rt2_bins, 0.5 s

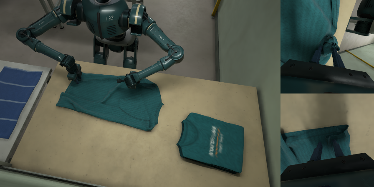R 357 -151 818, -2 -1 -100, -100 2 2, 35. L 283 242 839, -58 0 -81, -81 0 58, 35. Base. Camera 964 414 1934, -47 -9 -88, -21 98 1

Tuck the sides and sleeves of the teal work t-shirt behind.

0 124 128 128 127 130 128 212 130 128 124 128 128 126 207 128 128 128
